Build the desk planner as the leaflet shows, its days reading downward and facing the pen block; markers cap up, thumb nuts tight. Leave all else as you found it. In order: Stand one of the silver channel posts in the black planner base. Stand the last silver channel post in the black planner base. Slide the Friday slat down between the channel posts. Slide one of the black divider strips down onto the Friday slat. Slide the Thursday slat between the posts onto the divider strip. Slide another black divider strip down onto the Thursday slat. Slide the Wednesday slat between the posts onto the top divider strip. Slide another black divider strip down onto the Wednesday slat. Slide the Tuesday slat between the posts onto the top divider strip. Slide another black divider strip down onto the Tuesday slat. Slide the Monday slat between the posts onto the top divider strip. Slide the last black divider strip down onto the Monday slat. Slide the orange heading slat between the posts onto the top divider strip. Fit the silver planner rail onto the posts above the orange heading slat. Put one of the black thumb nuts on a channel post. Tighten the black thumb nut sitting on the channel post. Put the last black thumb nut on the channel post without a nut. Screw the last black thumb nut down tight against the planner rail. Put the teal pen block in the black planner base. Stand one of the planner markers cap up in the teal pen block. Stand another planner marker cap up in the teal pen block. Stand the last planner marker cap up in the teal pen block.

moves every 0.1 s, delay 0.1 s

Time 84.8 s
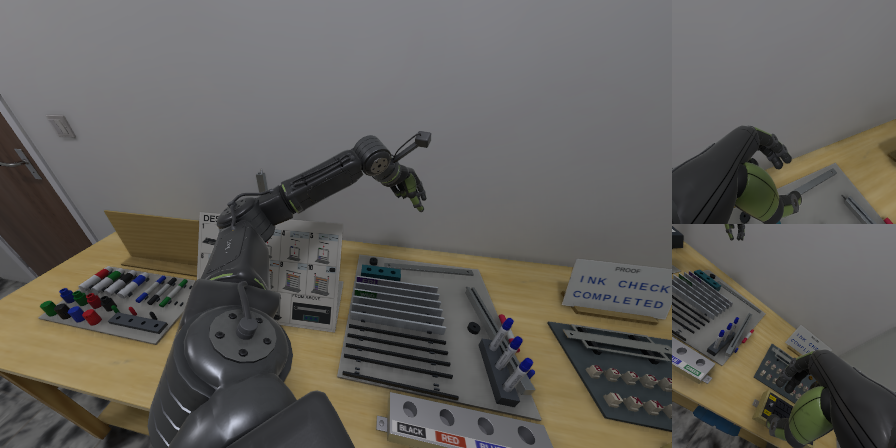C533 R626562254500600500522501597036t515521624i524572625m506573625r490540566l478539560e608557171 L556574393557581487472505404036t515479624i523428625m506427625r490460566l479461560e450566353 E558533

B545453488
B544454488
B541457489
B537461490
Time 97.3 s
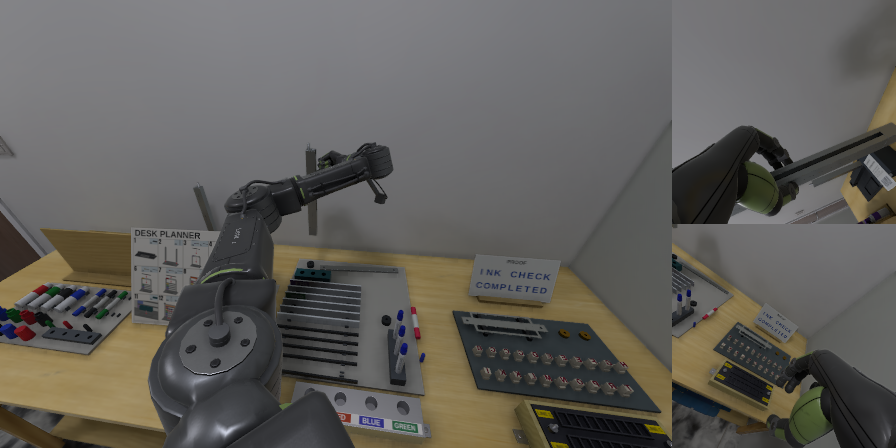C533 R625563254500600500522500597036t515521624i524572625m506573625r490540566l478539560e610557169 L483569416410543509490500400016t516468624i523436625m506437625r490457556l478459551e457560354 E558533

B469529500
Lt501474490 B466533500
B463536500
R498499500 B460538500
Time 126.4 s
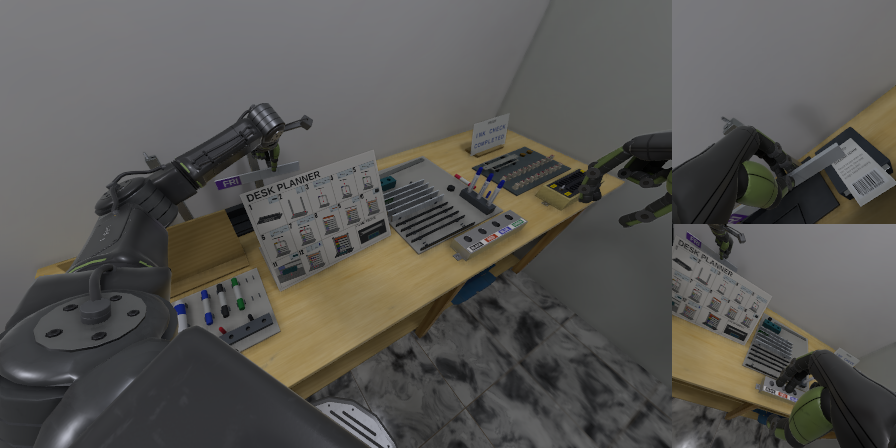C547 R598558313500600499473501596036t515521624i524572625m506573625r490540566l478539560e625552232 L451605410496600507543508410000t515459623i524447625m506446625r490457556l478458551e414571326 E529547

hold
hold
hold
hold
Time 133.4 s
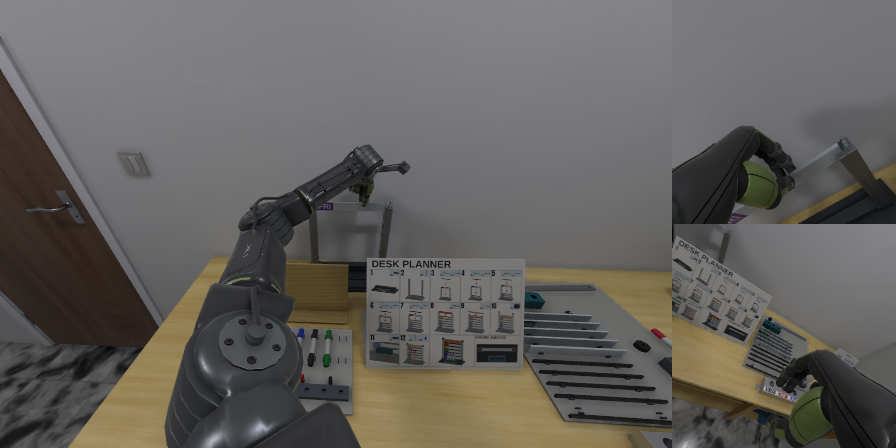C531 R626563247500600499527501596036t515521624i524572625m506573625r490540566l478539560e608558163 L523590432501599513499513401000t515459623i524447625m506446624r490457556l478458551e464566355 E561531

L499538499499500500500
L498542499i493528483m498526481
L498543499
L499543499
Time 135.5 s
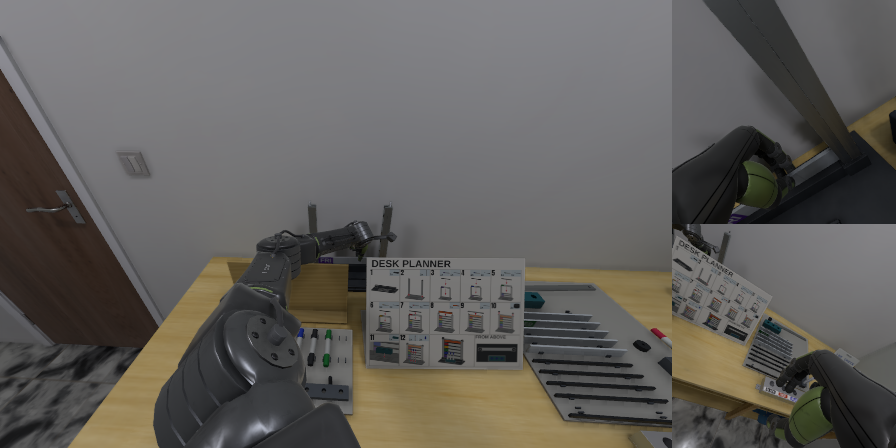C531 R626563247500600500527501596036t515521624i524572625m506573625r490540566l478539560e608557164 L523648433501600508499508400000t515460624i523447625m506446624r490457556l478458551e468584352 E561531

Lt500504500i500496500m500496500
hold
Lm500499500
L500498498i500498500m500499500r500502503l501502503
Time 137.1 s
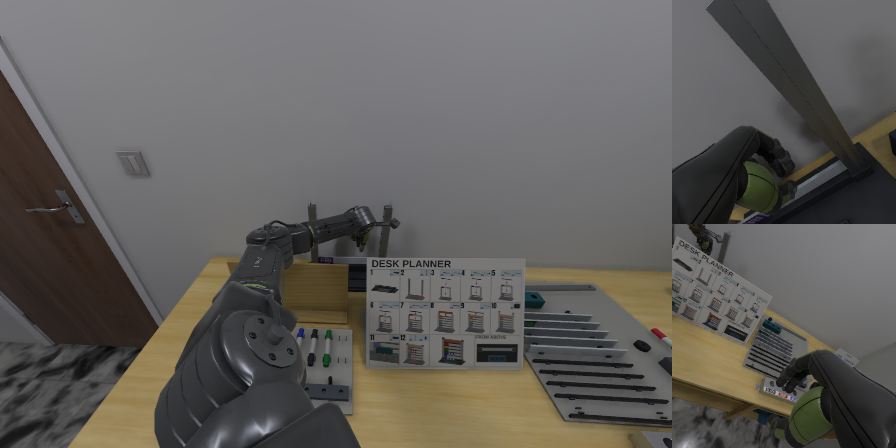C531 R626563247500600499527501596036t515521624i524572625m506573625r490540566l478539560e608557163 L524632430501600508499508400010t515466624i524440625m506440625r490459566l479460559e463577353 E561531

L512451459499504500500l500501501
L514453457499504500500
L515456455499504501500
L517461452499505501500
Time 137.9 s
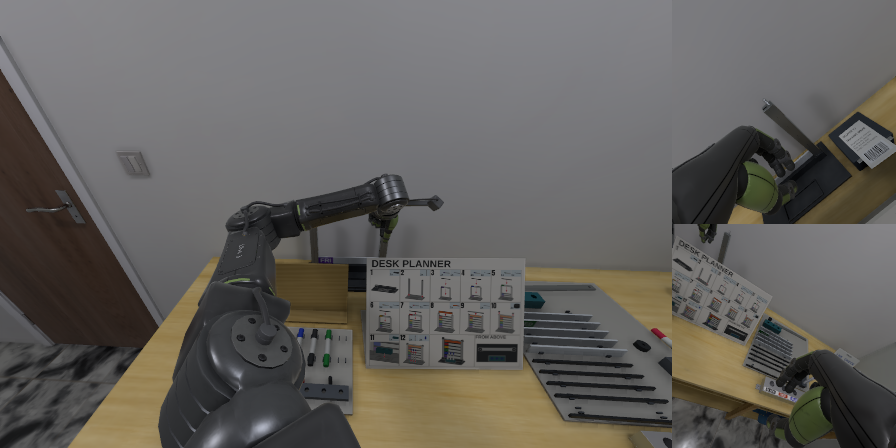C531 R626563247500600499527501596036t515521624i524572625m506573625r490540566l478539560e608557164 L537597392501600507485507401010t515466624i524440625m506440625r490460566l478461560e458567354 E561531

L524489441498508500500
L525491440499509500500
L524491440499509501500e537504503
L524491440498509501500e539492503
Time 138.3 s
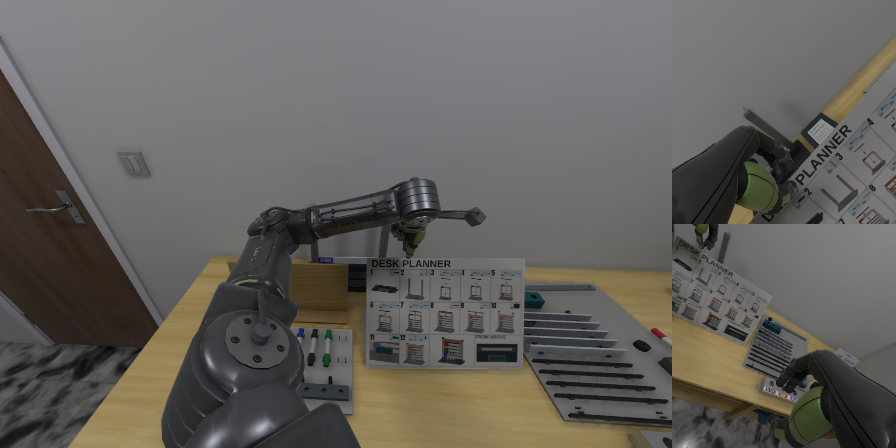C531 R626563247500600499527501596036t515521624i524572625m506573625r490540566l478539560e608557164 L547592367501600506473506404010t515466624i524440625m506440625r490460566l478461560e469571355 E561531

L524491441498508500500e540484502
L524491441499508500500e544478499
L524491441499509500500e544474497
L524491441499509500500e548470492
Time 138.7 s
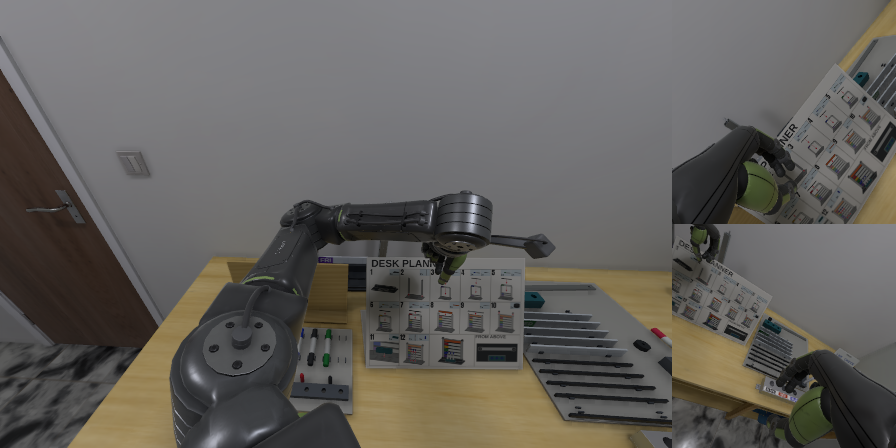C531 R626563247500600499527501596036t515521624i524572625m506573625r490540566l478539560e608557164 L558588342501600505461505408010t515466624i524440625m506440625r490460566l478461560e486565356 E561531

Re500501501 L523492442499508501500e549472487
L523491441499509501500e549468482
L523492441498509500500e545462477
L524493442498509500500e541455471
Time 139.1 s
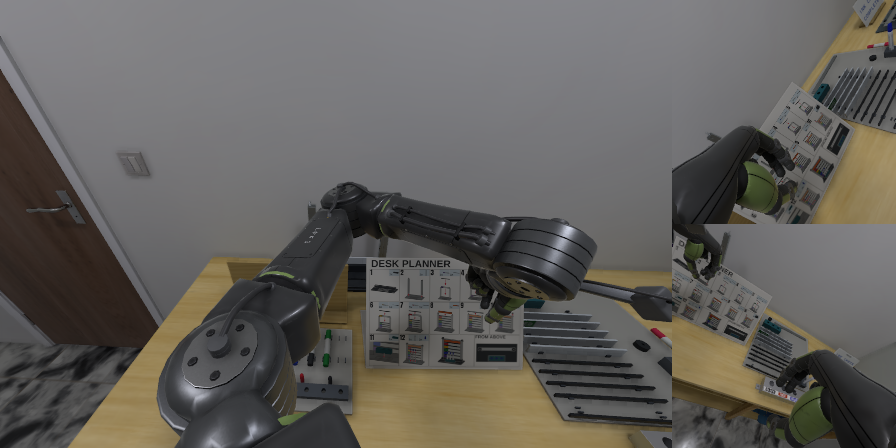C531 R626563247500600500527500596036t515521624i524572625m506573625r490540566l478539560e608558164 L568585316500600504449504414010t515466624i524440625m506440625r490460566l478461560e507552351 E561531

L525497443499509500500e539458466
L527506446499508500500e540477465
L529516450499508500500e540499467
L530529459499507500500e537514469
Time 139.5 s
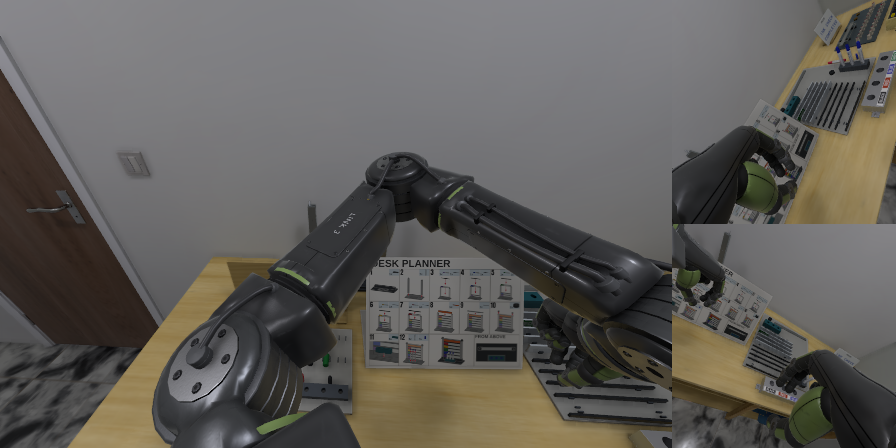C531 R626563247500600500527500596036t515521624i524572625m506573625r490540566l478539560e608558164 L580585292500600503438502421010t515466624i524440625m506440625r490460566l478461560e526536337 E561531

L530540468499506500500e531523474
L528547479498505500500e523529481
L526553487499505499500e518533485
L524556493499504499500e514534487
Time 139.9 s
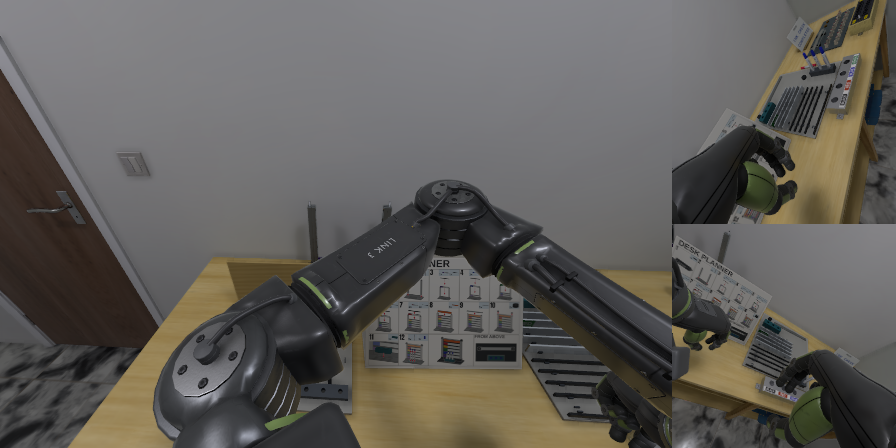C531 R626563247500600500527500596036t515521624i524572625m506573625r490540566l478539560e607558165 L593601277499600501431500427010t515466624i524440625m506440625r490460566l478461560e539544325 E561531

L523557496499503499500e511535488
Re501501501 L522558498500502499500e510537486
L522558499500502499500e508537485
L521553499500502499500e506534484
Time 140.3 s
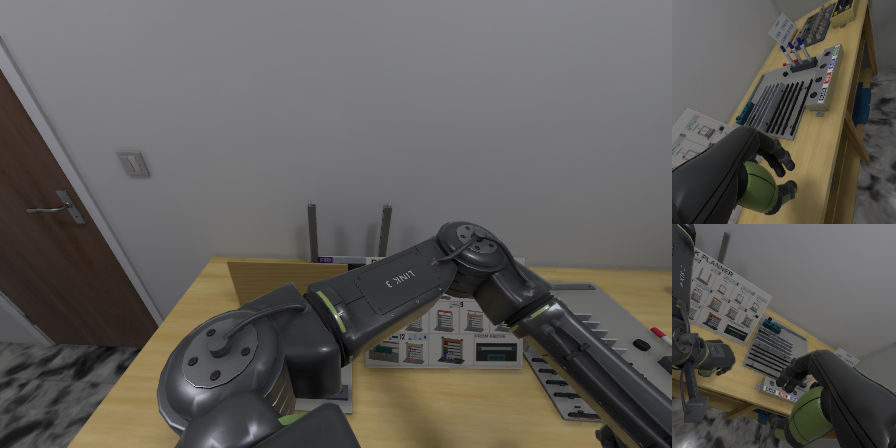C531 R626563247500600500527500596036t515521624i524572625m506573625r490540566l478539560e607557164 L604626274499600501428500431010t515466624i524440625m506440625r490460566l478461560e545558318 E561531

L518547499500502500500e505529483
L513535500500502500500
L508523501
L503511501
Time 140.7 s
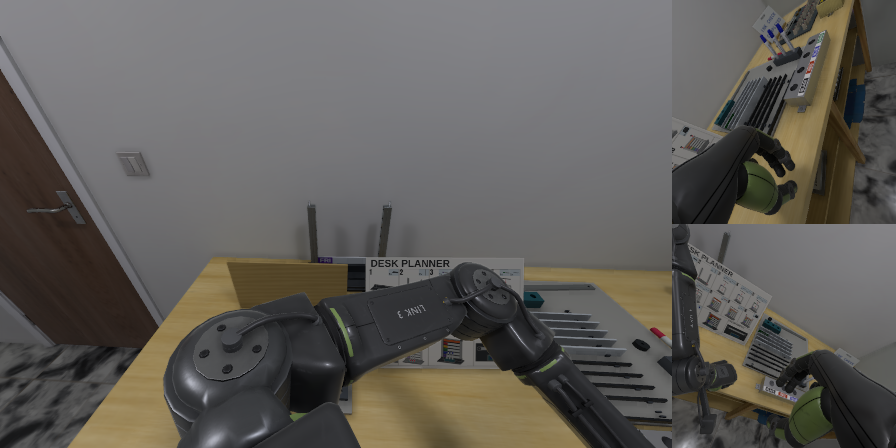C531 R626563247500600500527500596036t515521624i524572625m506573625r490540566l478539560e607557164 L613646273499600501426500433010t515466624i524440625m506440625r490460566l478461560e548570311 E561531

hold
hold
hold
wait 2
L498499502
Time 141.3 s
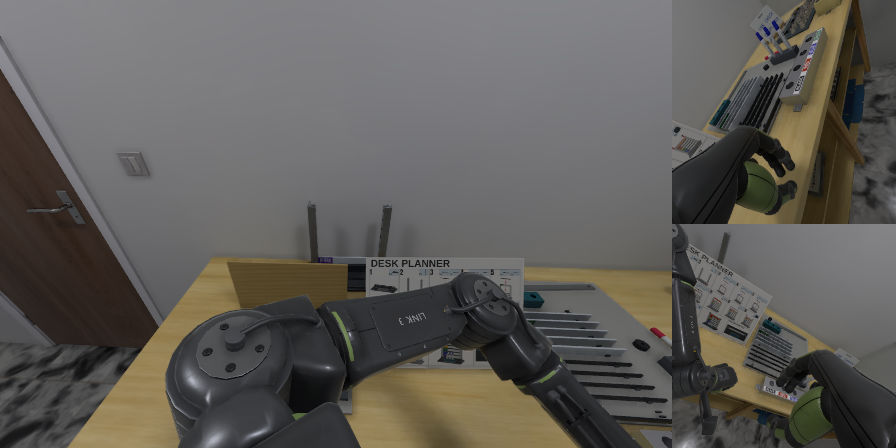C531 R626563247500600500527500596036t515521624i524572625m506573625r490540566l478539560e607557164 L614649273499600501426500433010t515466624i524440625m506440625r490460566l478461560e548573310 E561531

L498499503
hold
hold
hold
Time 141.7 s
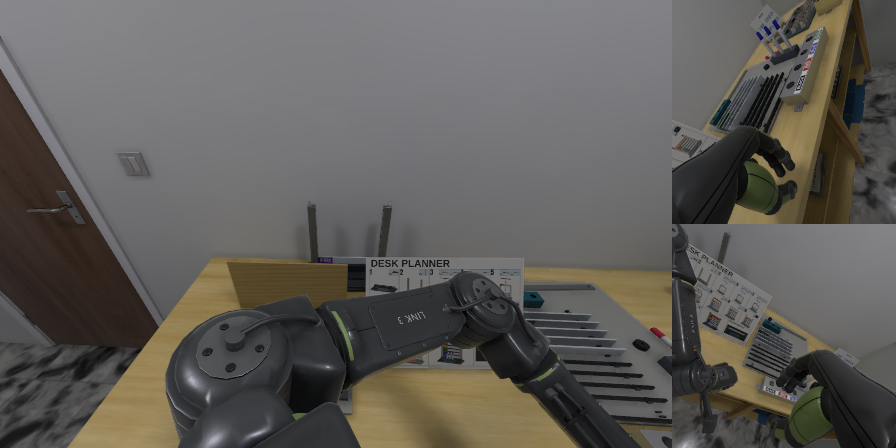C531 R626563247500600500527500596036t515521624i524572625m506573625r490540566l478539560e607557164 L614649273499600501426500433010t515466624i524440625m506440625r490460566l478461560e548573310 E561531

B502498503
B508491511
B517482522
L502501499 B525473532
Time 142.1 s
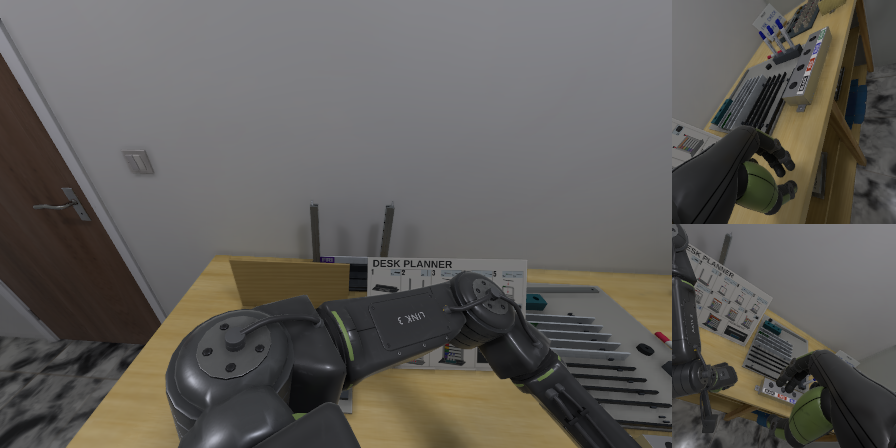C531 R627562247500600500527500596036t515521624i524572625m506573625r490540566l478539560e608557163 L615649273500600501426501433010t515466624i524440625m506440625r490460566l478461560e549573310 E561531

B532465541
B538459548
B542456553
B544455556
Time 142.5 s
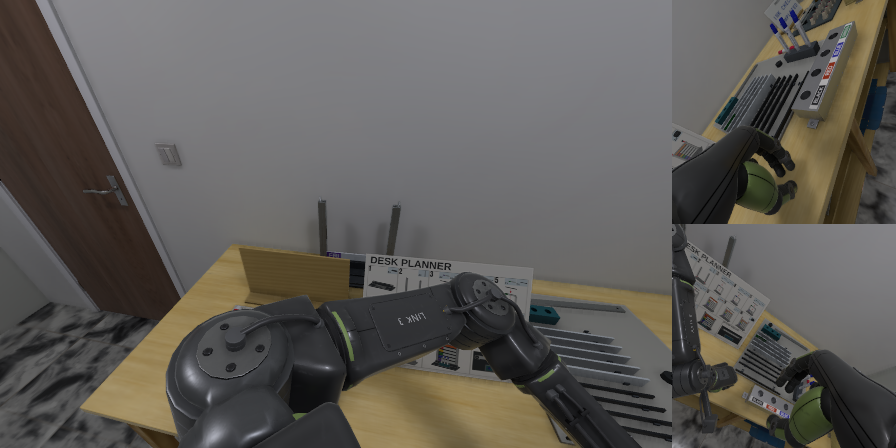C531 R627563247500600500527500596036t515521624i524572625m506573625r490540566l478539560e603558164 L615650274499600501426500433010t515466624i524440625m506440625r490460566l478461560e547573310 E561531

B543456555
B541458552
B536463545
B529469538
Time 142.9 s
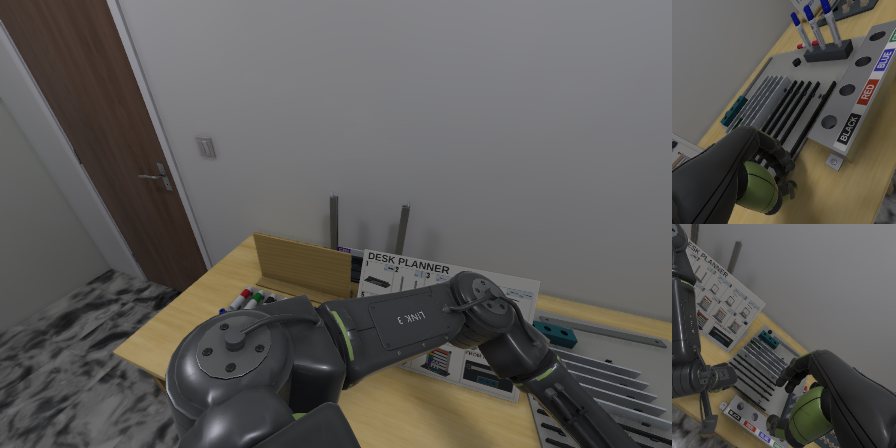C531 R626563248499600500527501596036t515521624i524572625m506573625r490540566l478539560e603557164 L613650274499600501426500433010t515466624i524440625m506440625r490460566l478461560e545573311 E561531

B521477528
B513486517
B506494508
B503494507
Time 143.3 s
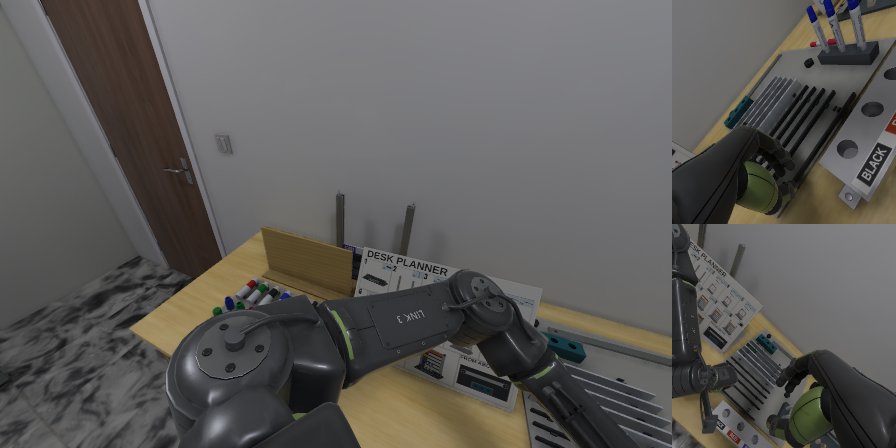C531 R625563248499600500527500596036t515521624i524572625m506573625r490540566l478539560e605557165 L612650274499600501426500433010t515466624i524440625m506440625r490460566l478461560e545573311 E561531

B505485514
B509474525
B513464535
L505501496500500500500 B516456543
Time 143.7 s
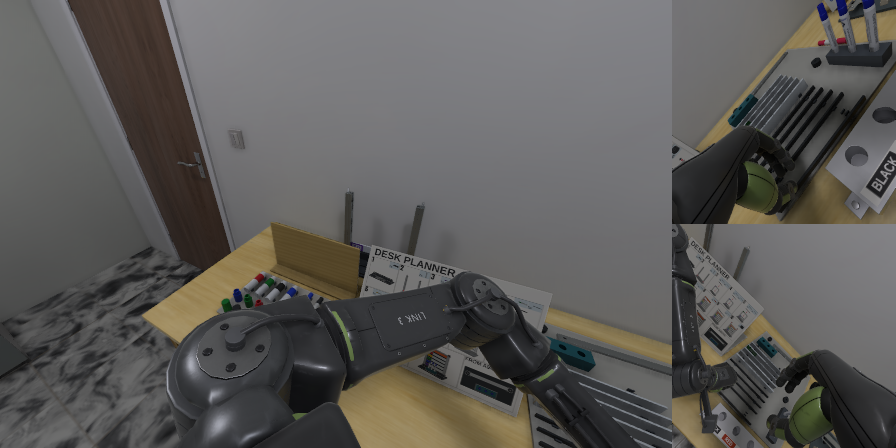C532 R627562247500600499527501596036t515521624i524572625m506573625r490540566l478539560e607557163 L615649273500600501426500433010t515466624i524440625m506440625r490460566l478461560e550573309 E561531

L502500498 B519451548
B521448552
B521446554
B521447553
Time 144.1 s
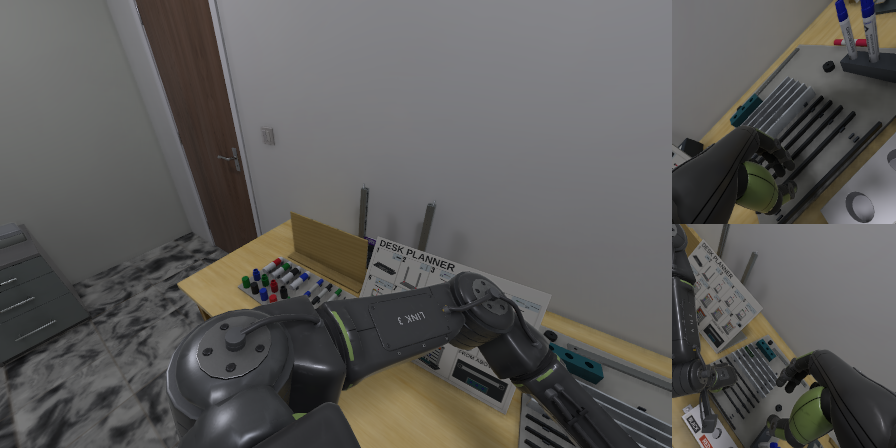C531 R626563247500600500527500596036t515521624i524572625m506573625r490540566l478539560e604558165 L614650274500600501426500433010t515466624i524440625m506440625r490460566l478461560e547573312 E561531

B520450550
B518454546
B515460540
B512468532
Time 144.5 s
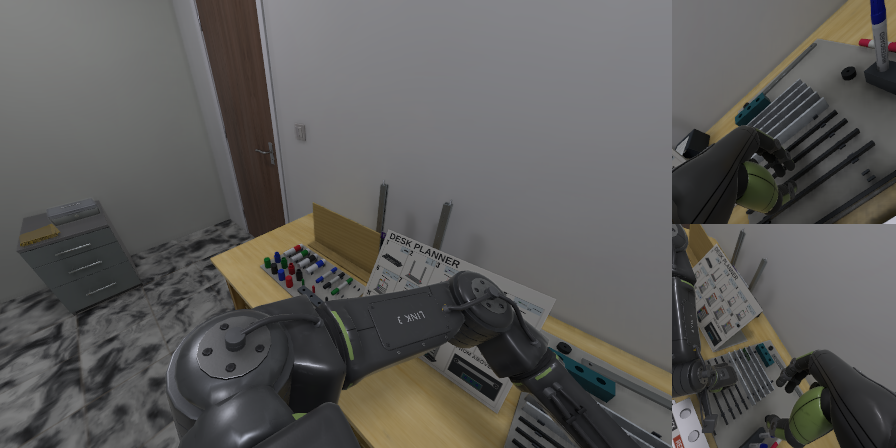C531 R626563248499600500527500596036t515521624i524572625m506573625r490540566l478539560e604557165 L614650274500600501426500433010t515466624i524440625m506440625r490460566l478461560e546573312 E561531

B508478522
B504488512
hold
hold
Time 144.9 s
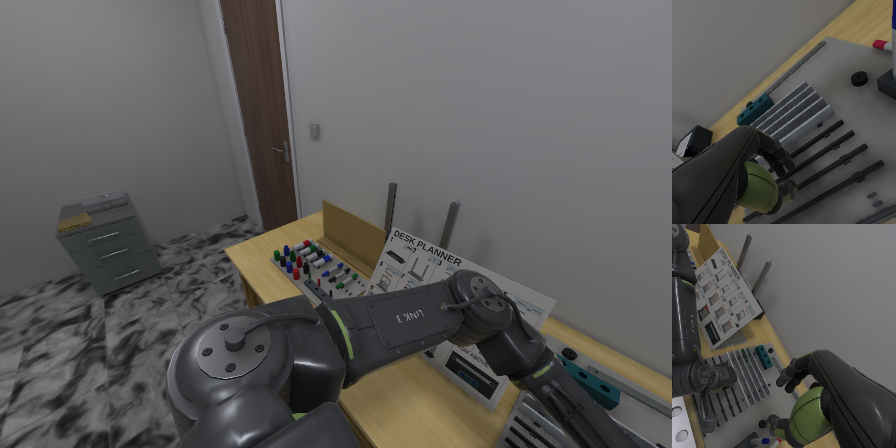C531 R625563248500600500527500596036t515521624i524572625m506573625r490540566l478539560e606557166 L613650274500600501426500433010t515466624i524440625m506440625r490460566l478461560e546573312 E561531

hold
hold
hold
hold
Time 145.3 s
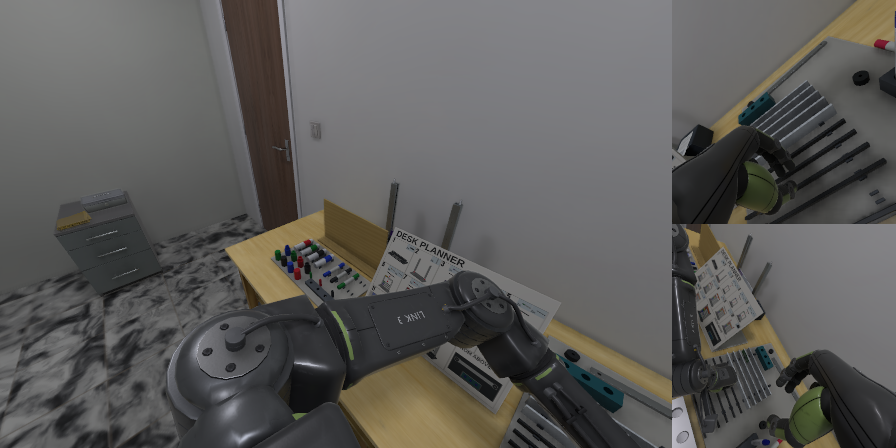C531 R626563247500600500527500596036t515521624i524572625m506573625r490540566l478539560e608557164 L614649273500600501426500433010t515466624i524440625m506440625r490460566l478461560e548573310 E561531

hold
hold
hold
hold
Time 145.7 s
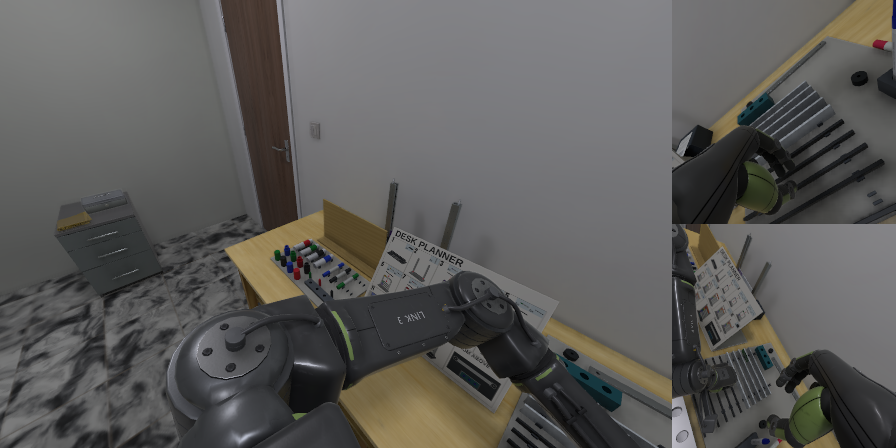C531 R626563247500600500527500596036t515521624i524572625m506573625r490540566l478539560e607557164 L614649273500600501426500433010t515466624i524440625m506440625r490460566l478461560e547573310 E561531

E494501
E475505
E446511
E414518
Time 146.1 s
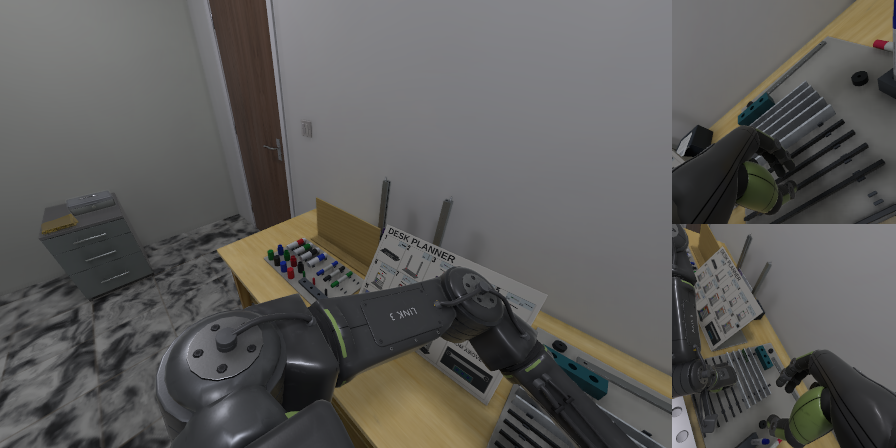C532 R625563254500600500522500598036t515521624i524572625m506573625r490540566l478539560e611557171 L611649280500600501430500429010t515466624i524440625m506440625r490460566l478461560e543573313 E558532

E384524
E363528
E353530
E354530
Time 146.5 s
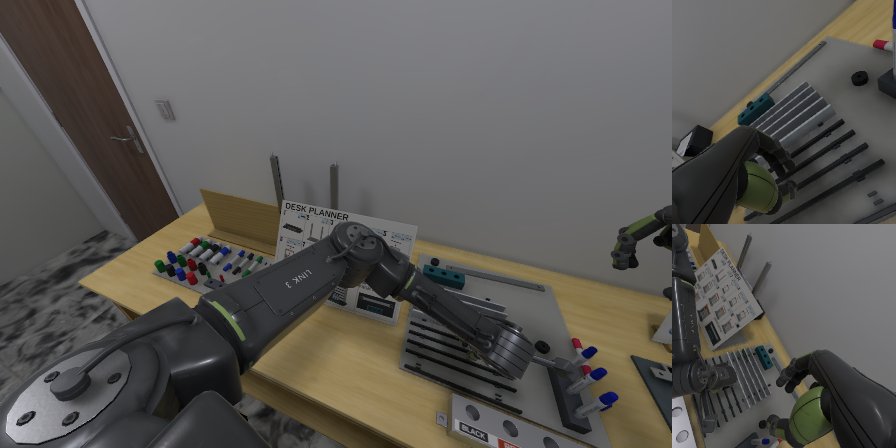C538 R597561311500600500473500596036t515521624i524572625m506573625r490540566l478539560e625555231 L573647327500600500472500404010t515466624i524440625m506440625r490460566l478461560e497570324 E529538

E366528
E389523
E420516
hold
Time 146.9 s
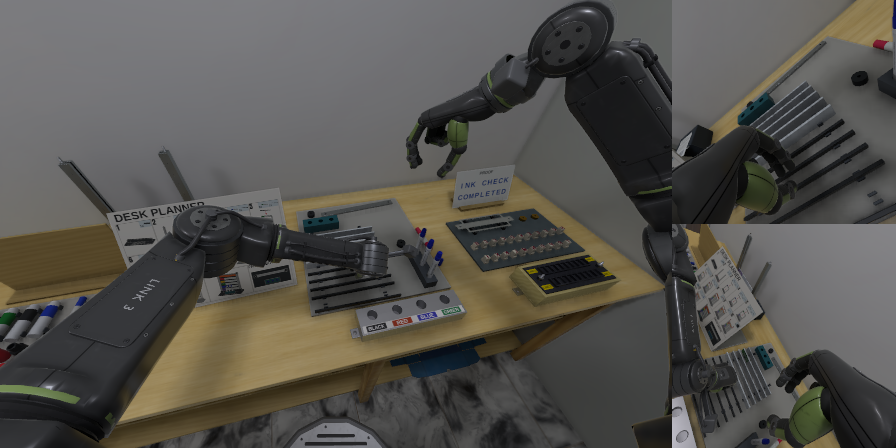C545 R538558352500600500426500567036t515521624i524572625m506573625r490540566l478539560e604552299 L509645352499600500528500404010t515466624i524440625m506440625r490460566l478461560e447568309 E497545

hold
hold
hold
hold
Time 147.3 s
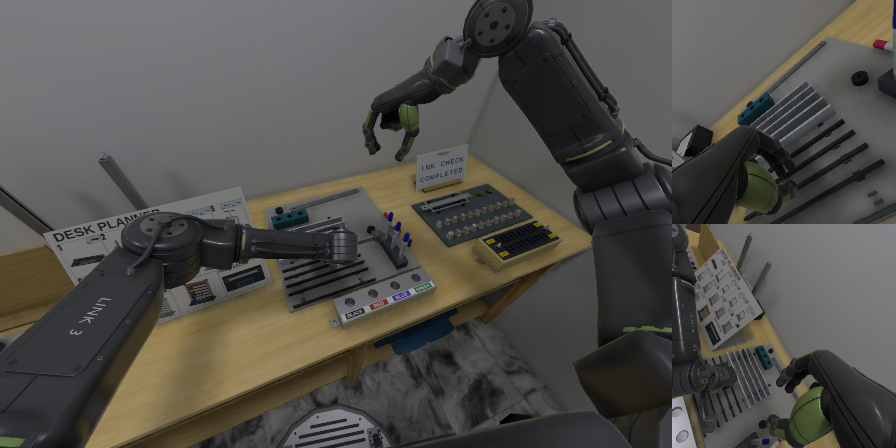C546 R524558355500600500419500558036t515521624i524572625m506573625r490540566l478539560e596552310 L496644353499600500538500407010t515466624i524440625m506440625r490460566l478461560e438568303 E491546

hold
hold
L502497499500501500500
L505495500500502499500
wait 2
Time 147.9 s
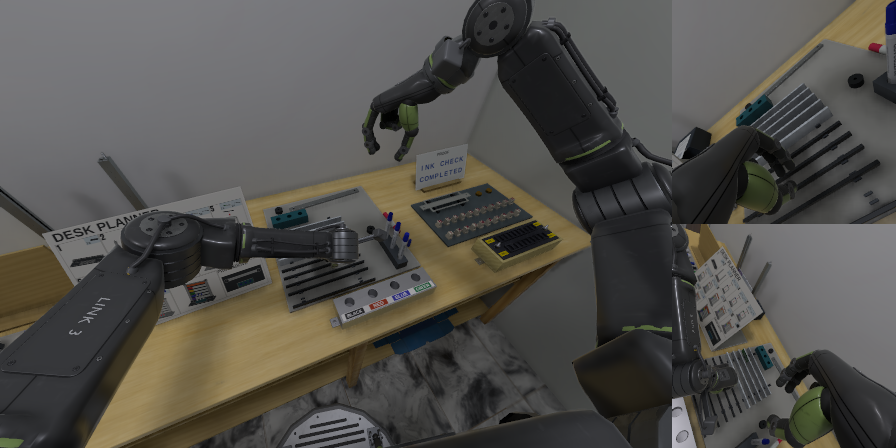C546 R524558355500600500419500558036t515521624i524572625m506573625r490540566l478539560e596552310 L497643353500600500536500407010t515466624i524440625m506440625r490460566l478461560e439567303 E491546

L499498499
hold
L499500499
L498508499
L498517499e501517496
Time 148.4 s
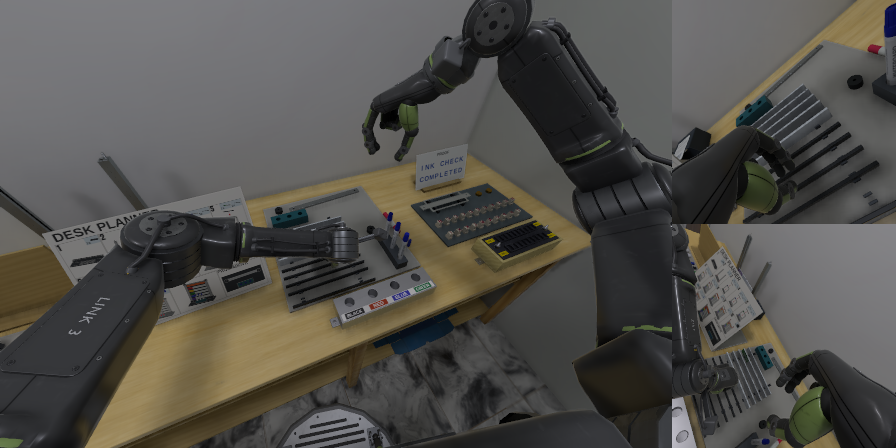C546 R524558355500600500419500558036t515521624i524572625m506573625r490540566l478539560e596552310 L497643353500600500536500407010t515466624i524440625m506440625r490460566l478461560e439567303 E491546

L498523499499501499500e500524494
L497524499
L497519499
L499513499e504514496
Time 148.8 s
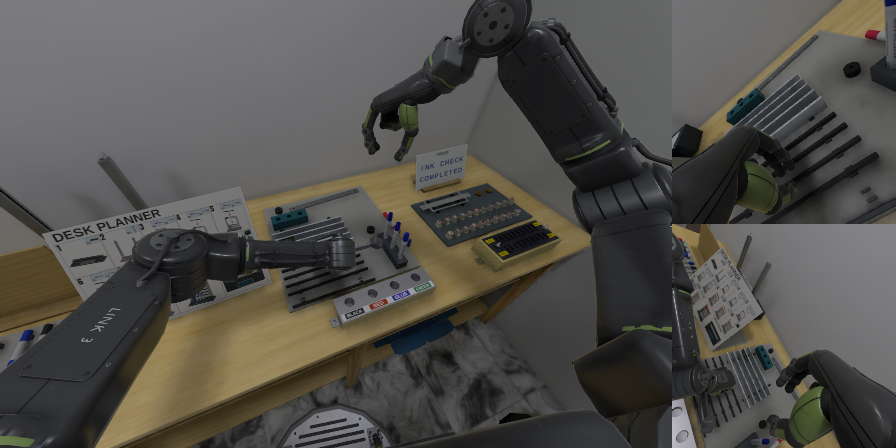C546 R524558355500600500419500558036t515521624i524572625m506573625r490540566l478539560e596552310 L496653353501600499535499407010t515466624i524440625m506440625r490460566l478461560e439575301 E491546

L500506499e502510497
hold
Lm500499501
L499499499
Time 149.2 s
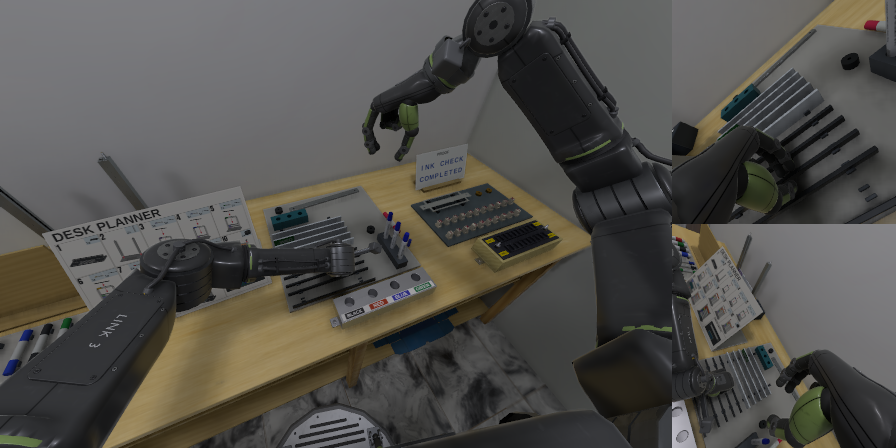C546 R524558355500600500419500558036t515521624i524572625m506573625r490540566l478539560e596552310 L496656353501600499535499406010t515466624i524440625m506441624r490460566l478461560e439579300 E491546

hold
Lt500497500i500505500m500504500
hold
Lt500497500i500505500m500504500
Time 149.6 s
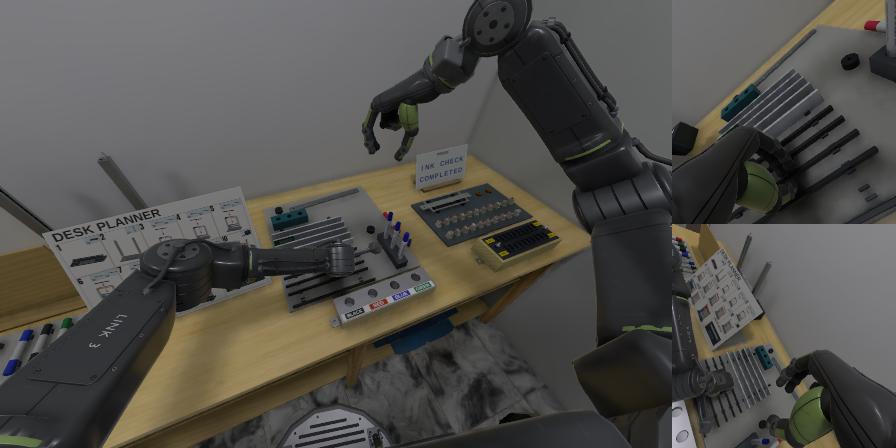C546 R524558355500600500419500558036t515521624i524572625m506573625r490540566l478539560e596552310 L496656353501600499535499406009t515465624i524441625m506441625r490460566l478461560e439579300 E491546

Lt500497500i500504500m500504500
Li499500500m501500500
Lt500501500i499502499m500500499
Lt502481492i497511495m499510495r500499499l500499498
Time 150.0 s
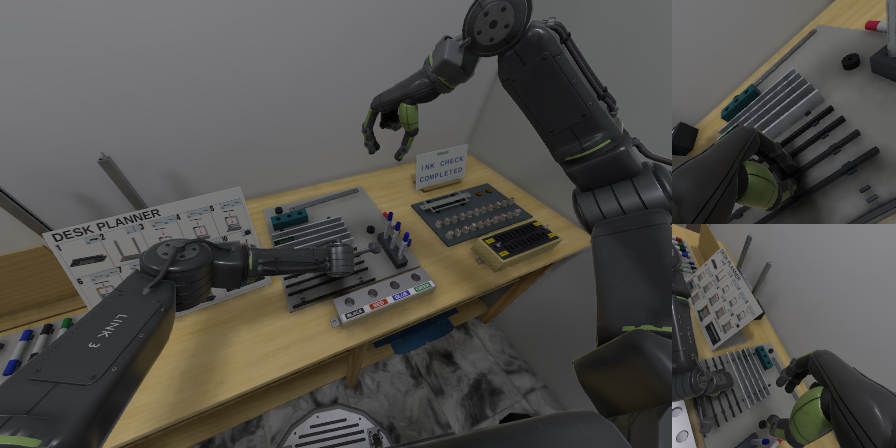C546 R524558355500600500419500558036t515521624i524572625m506573625r490540566l478539560e596552310 L496656353501600499535499407003t515462624i524445626m506445626r490460566l478461560e439579300 E491546

Lt505462479i495522490m498520489r500500497l501500497
Lt508453466i493528485m498525484l501499497
Lr500500497l501499497
Lt508454466m498525483r500500497
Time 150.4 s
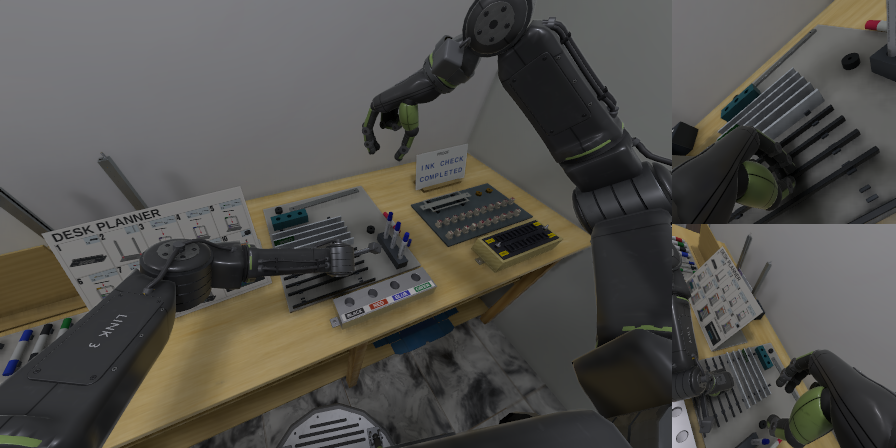C546 R524558355500600500419500558036t515521624i524572625m506573625r490540566l478539560e596552310 L496656353501600499536499407000t515459623i524446625m506446624r490460564l479461557e439579300 E491546

Lt508455467i493528484r500500497l500500498
Lr500500497l500500498
R499500499t500506500i500494500m500494500 L500498498
R497506501500501500500t500512500i500488500m500488500 L500493498t508456468r500499497l500499498
